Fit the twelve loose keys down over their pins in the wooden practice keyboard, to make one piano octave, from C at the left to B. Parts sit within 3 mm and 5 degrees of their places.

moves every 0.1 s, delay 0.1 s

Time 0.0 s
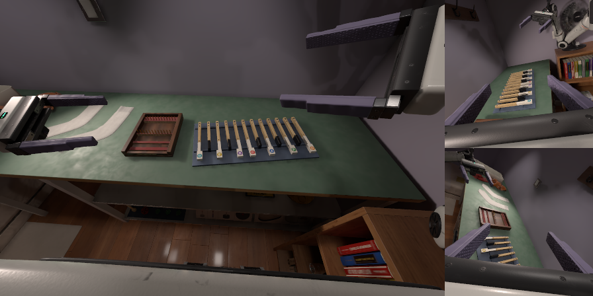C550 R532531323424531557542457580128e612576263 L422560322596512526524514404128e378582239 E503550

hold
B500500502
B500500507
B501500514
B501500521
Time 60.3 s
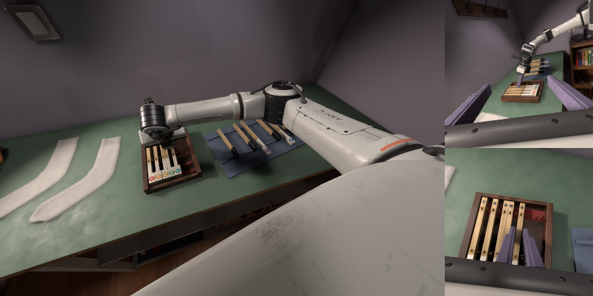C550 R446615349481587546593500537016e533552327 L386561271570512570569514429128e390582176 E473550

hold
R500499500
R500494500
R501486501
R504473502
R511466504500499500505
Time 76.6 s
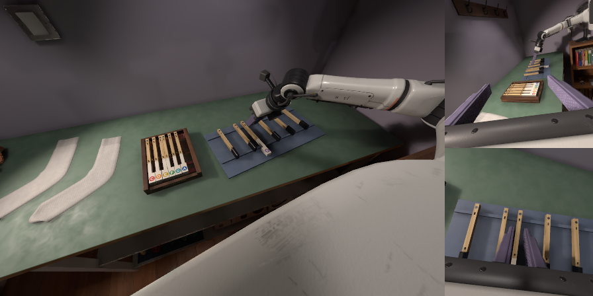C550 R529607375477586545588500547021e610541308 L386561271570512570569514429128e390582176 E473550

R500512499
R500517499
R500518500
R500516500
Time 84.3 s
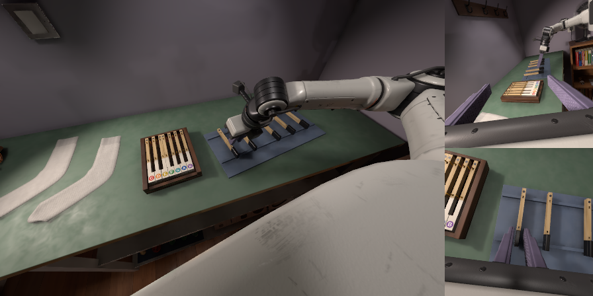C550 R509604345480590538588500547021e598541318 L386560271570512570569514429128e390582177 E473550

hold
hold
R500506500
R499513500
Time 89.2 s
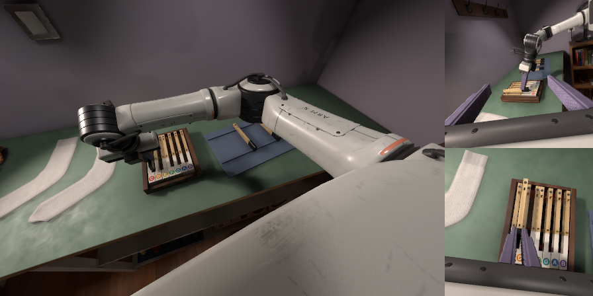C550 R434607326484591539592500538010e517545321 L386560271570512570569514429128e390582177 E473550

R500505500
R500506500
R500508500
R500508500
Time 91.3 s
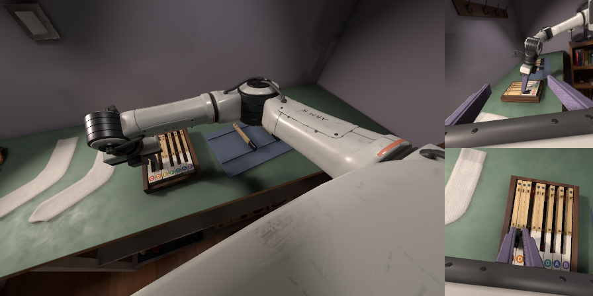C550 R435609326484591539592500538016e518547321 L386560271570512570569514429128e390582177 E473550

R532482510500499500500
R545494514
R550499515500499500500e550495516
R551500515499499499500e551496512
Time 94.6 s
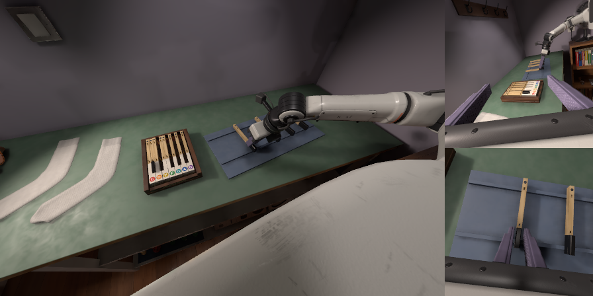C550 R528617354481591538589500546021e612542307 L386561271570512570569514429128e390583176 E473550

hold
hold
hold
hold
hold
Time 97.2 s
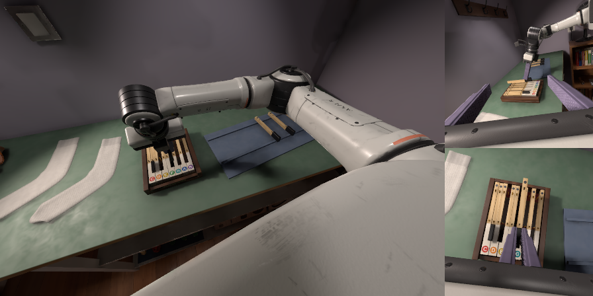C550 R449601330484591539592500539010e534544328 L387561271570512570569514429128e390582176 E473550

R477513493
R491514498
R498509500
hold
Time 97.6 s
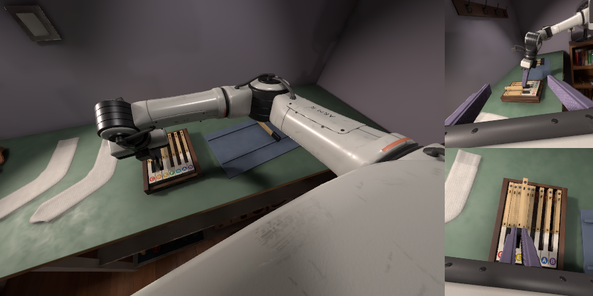C550 R440606328484591539592500538010e523547324 L386561271570512570569514429128e390582176 E473550

hold
R501500501
hold
R500501500501501500500
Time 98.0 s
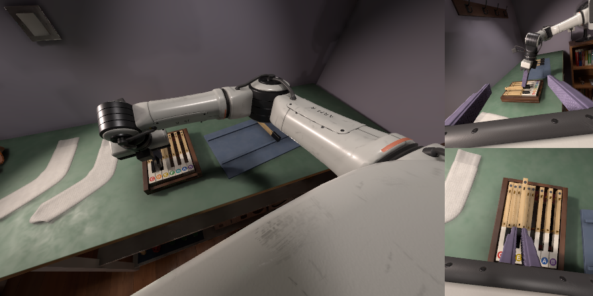C550 R440607328484591539592500538010e523547324 L386561271570512570569514429128e390582176 E473550

hold
R500502500
R501504501
R501505501
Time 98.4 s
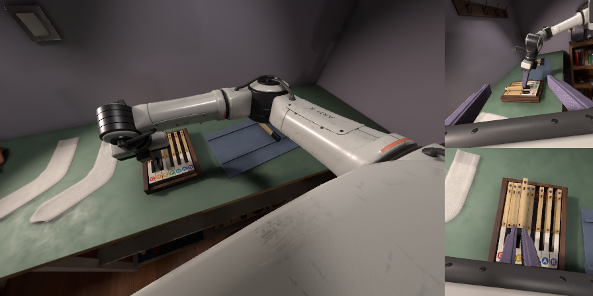C550 R440608328484590540593500538010e523547324 L386561271570512570569514429128e390582176 E473550

R500505500
R500506499
R500508500
R500509500
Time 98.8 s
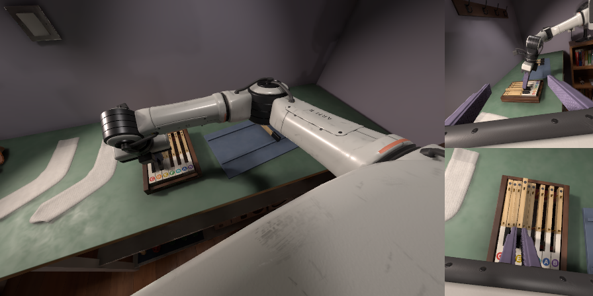C550 R440610328484590539593500538010e523549324 L386561271570512570569514429128e390582176 E473550

R500509500
R500507500
R501505500
hold
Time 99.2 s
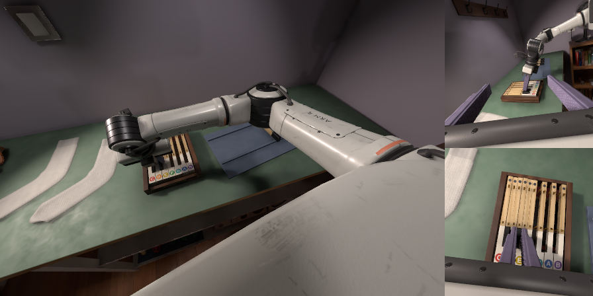C550 R440614328484590540593500538010e523551323 L386561271570512570569514429128e390582176 E473550

R500500501500501499500
R500500501
hold
R501500500500500500510
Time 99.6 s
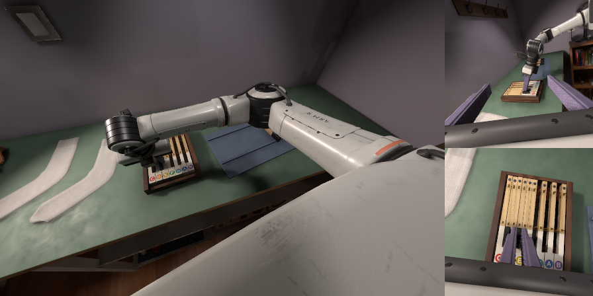C550 R440614328485591540593499537010e523551323 L386561271570512570569514429128e390582176 E473550

R501500500500500500506
hold
hold
hold
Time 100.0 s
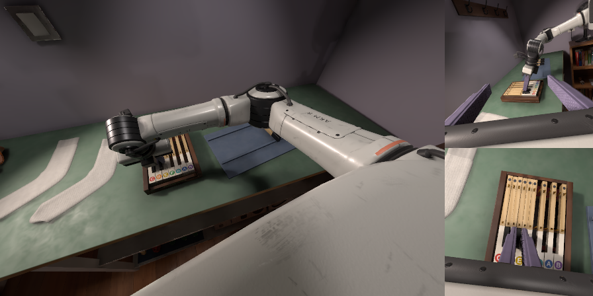C550 R441614328485591540593500537016e523551323 L386561271570512570569514429128e390582176 E473550

hold
R499499500
R499494500
R501486500500500500505
R507477502
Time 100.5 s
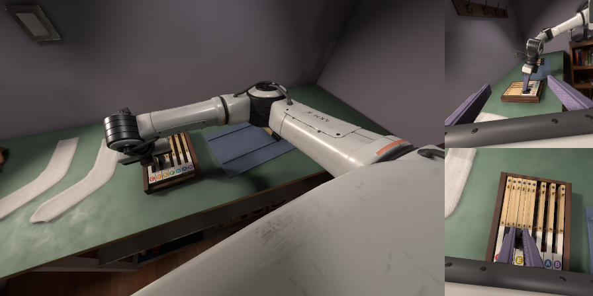C550 R440612328485591540593499537016e523550323 L386561271570512570569514429128e390582176 E473550

R516472506
R530481511501499500500e531488513
R544494516e547494515
R549500518500499500500e551499512
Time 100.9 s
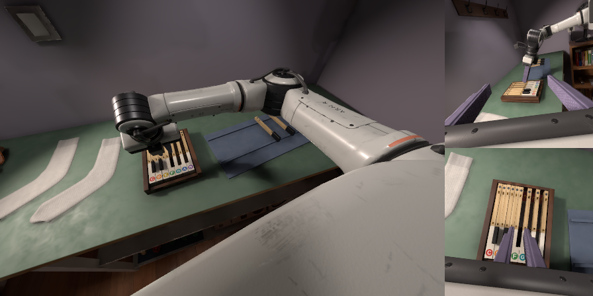C550 R451603332484590541592499538021e530545327 L386561271570512570569514429128e390583177 E473550

R549501518500499500500e552499508
R549501518501499500500
R549500518
R549500518500499500500
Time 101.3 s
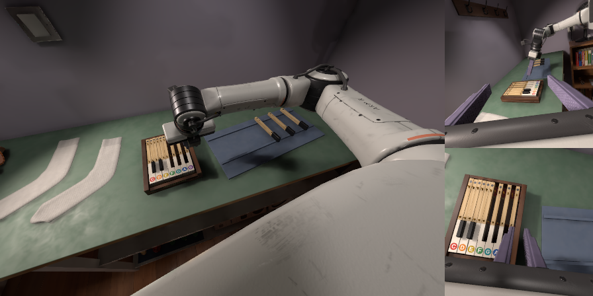C550 R473604340482589541592500540021e554545331 L386562271570512570569514429128e390583176 E473550

R549500517500499500500
R549500517
R549500518501499500500
R549500518
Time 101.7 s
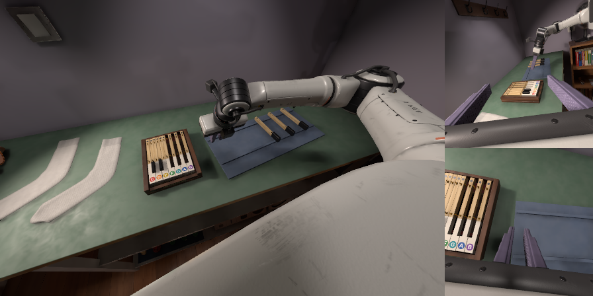C550 R494603348481589541591500541021e579544327 L386562271570512570569514429128e390583176 E473550

R549499518501499500500e547490475
R548499517
R548499517501499500500
R549500518
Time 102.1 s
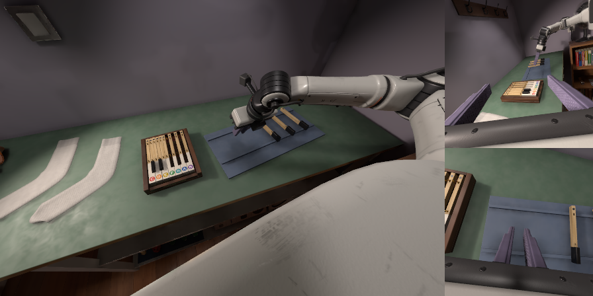C550 R516602356480588542590500543021e601540316 L386561271570512570569514429128e390582176 E473550

R549500518
R549500518501499500500
R549500518
R549500518501499500500
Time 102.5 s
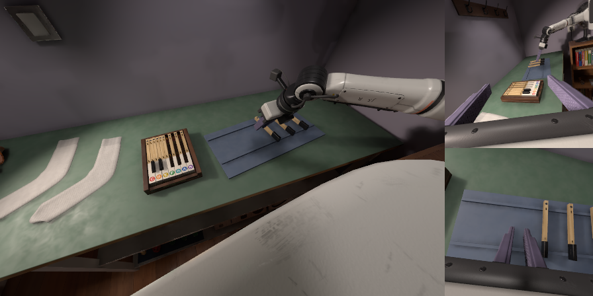C550 R538603365479588543590500544021e617538301 L386561271570512570569514429128e390582176 E473550

R549499518
R549499518501499500500
R548500517
R546501516501499500500
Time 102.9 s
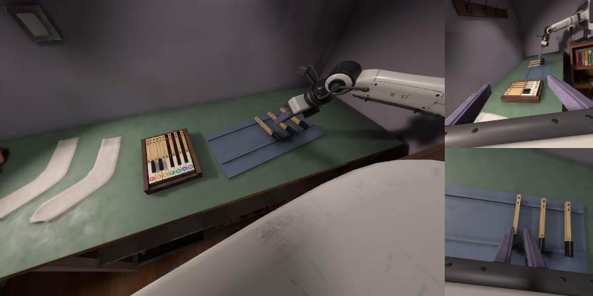C550 R560602373478587544589500545021e624535289 L386561271570512570569514429128e390582176 E473550

R541502515
R527507509
R512511504500500500500
R503508501
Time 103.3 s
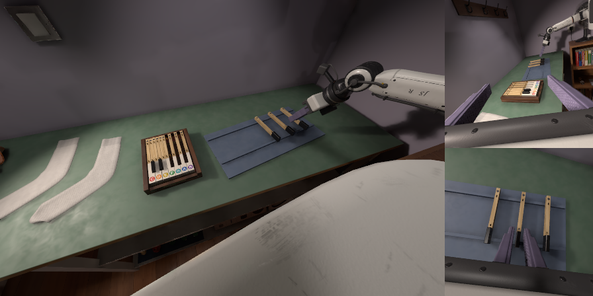C550 R575604378477587544589500546021e627534284 L386561271570512570569514429128e390582176 E473550

R500503500
hold
hold
R500506500
R499513500
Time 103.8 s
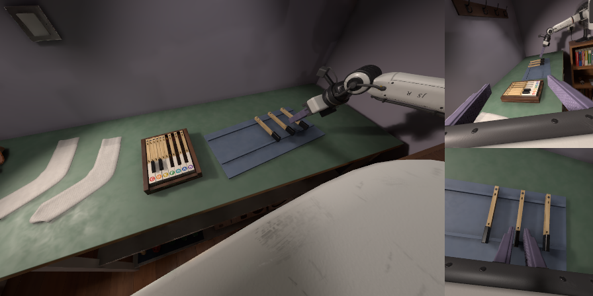C550 R575606378477587544589500546021e627534284 L386561271570512570569514429128e390582176 E473550

R499517501
R500517501
R500515500
R500512499
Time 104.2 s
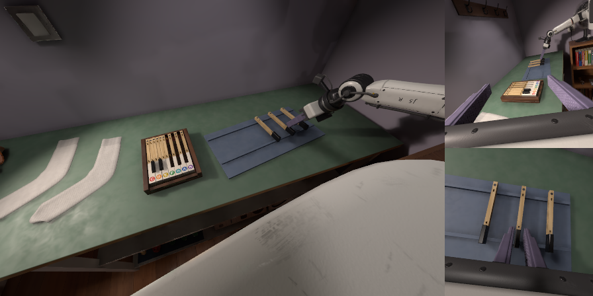C550 R575613379477587544589500546021e626534286 L386561271570512570569514429128e390582176 E473550

R500507500
R500504500
hold
hold
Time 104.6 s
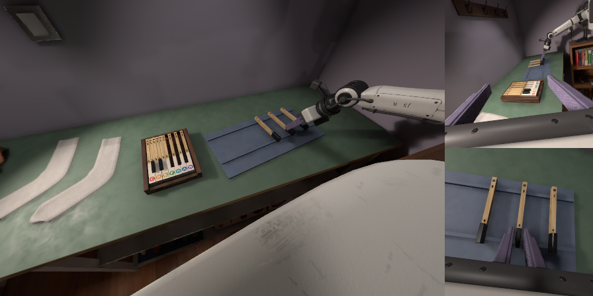C550 R575616379477587544589500546021e626534287 L386561271570512570569514429128e390582176 E473550

R500500500500500500479
hold
hold
hold
hold
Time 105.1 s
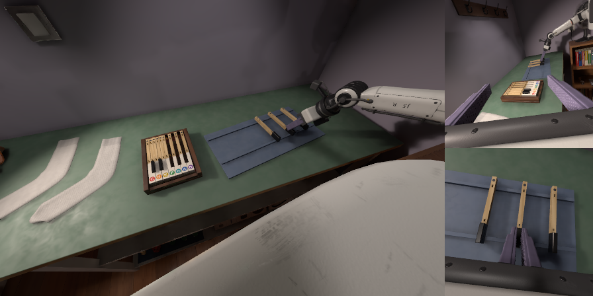C550 R575616379477587544589500546010e626534287 L386561271570512570569514429128e390582176 E473550

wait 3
R500494500
R500486500
R499474500
R496466499
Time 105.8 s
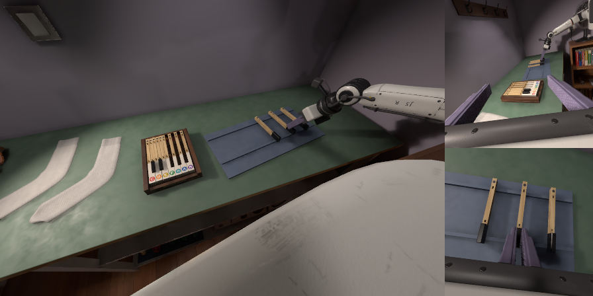C550 R575614378477587544589500546010e626534286 L386561271570512570569514429128e390582176 E473550

R482470493
R465480488
R455490485500501500500
R453497483
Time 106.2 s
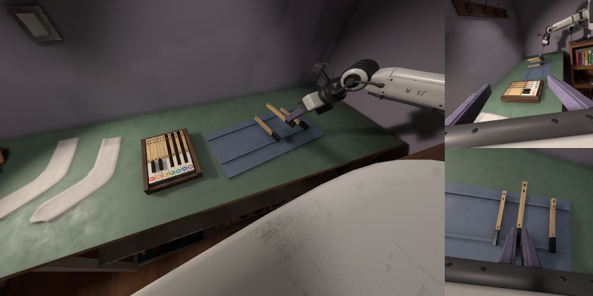C550 R566601376477587544589500546010e626534286 L386561271570512570569514429128e390582177 E473550

R452501483500501500500
R452501483
R452500483500501501500
R452500482e481505530
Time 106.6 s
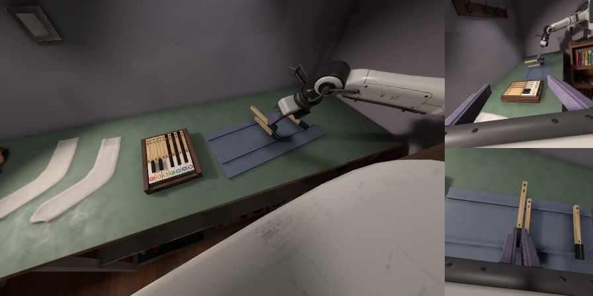C550 R545601368478587545590499545010e622536294 L386561271570512570569514429128e390582176 E473550

R451500482e475503533
R451500483500501500500
R452500483
R452500483
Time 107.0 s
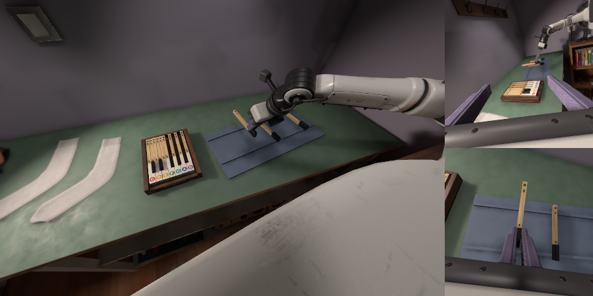C550 R524601360479587545590500543010e610539308 L387562271570512570569514429128e390583176 E473550

R452500483500501501500
R452500483e455505528
R452500483e451504525
R452500482500501500500e447505522
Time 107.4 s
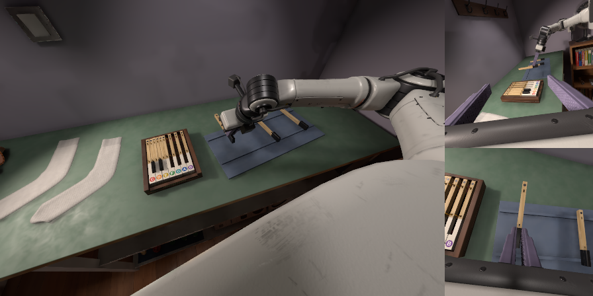C550 R502601352479587545591500542010e592543322 L386562271570512570569514429128e390583176 E473550

R452500482e445505518
R452500483500501501500e446504513
R452500483e445503508
R452499482e446502504
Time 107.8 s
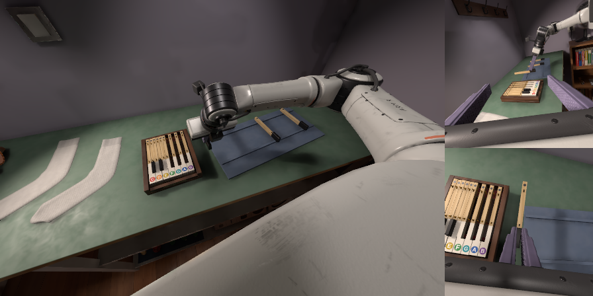C550 R481601343480587546592500540010e568545330 L387562271570512570569513429128e390583176 E473550

R452499482500501500500e445501500
R453501483
R458505485
R465510487501500501500
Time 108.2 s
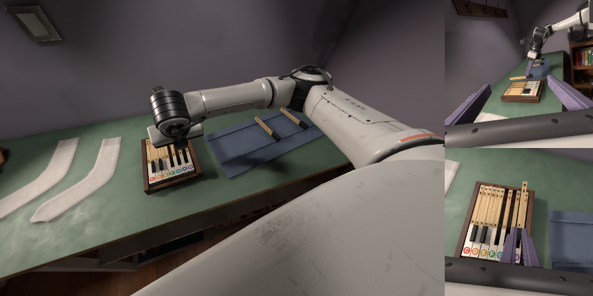C550 R460601335481587546592499538010e543545330 L387561271570512570569514429128e390583176 E473550

R479513492
R492513497500500501500
R499509500
R500503500
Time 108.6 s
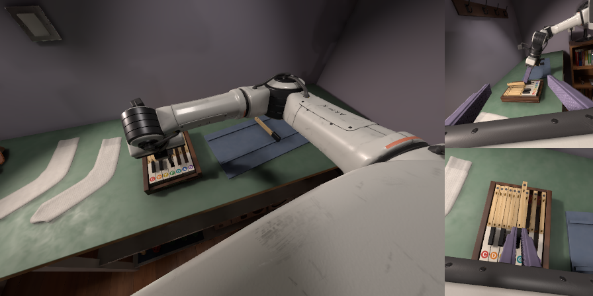C550 R450606332481587546592500538010e533548327 L387561271570512570569514429128e390583176 E473550

hold
hold
R500501500
R500502500
R500503500
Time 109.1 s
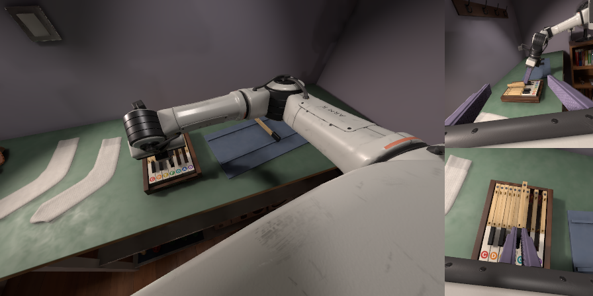C550 R449607332481587546592500538010e533549327 L386561271570512570569514429128e390583176 E473550

R500504500
R501505500500501500500
R500505500
R500506500
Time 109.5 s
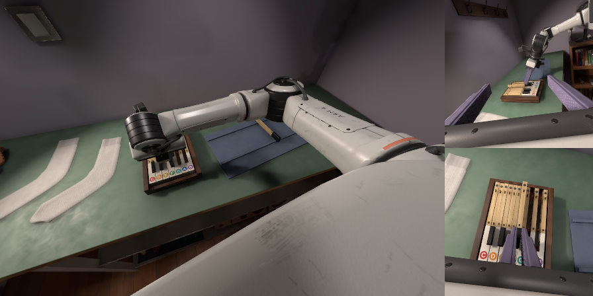C550 R449609332481587546593500538010e533550327 L386561271570512570569514429128e390583176 E473550

R500508500
R500508500
R500508500
R500506500
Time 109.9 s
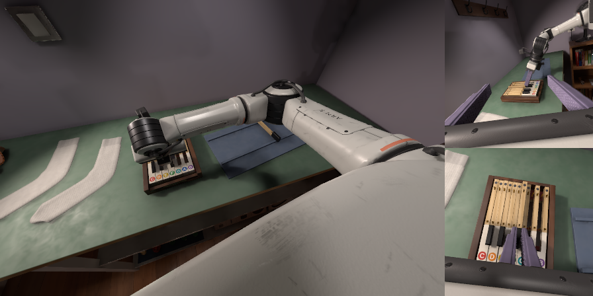C550 R449612331481587546593500537010e533551327 L386561271570512570569514429128e390583176 E473550

R500504500
R500502500
hold
hold
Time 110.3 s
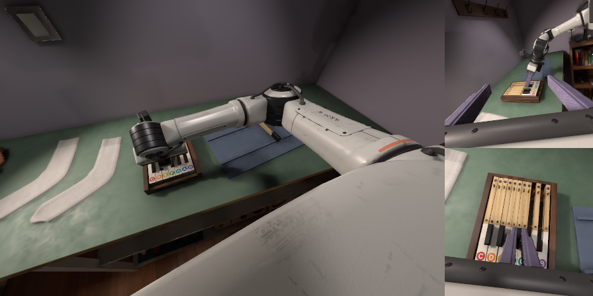C550 R449614331481587546593500537010e533552326 L386561271570512570569514429128e390583176 E473550

R500500500500500500510
R500500500500500500506
hold
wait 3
R500496500
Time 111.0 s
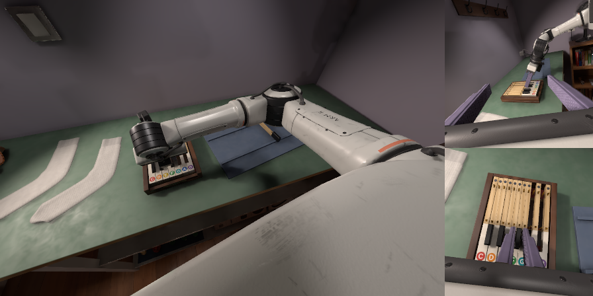C550 R449614331481587546593500537016e533552326 L386561271570512570569514429128e390583176 E473550

R500490500
R504482502500500500505
R511474504
R523476508500499500500
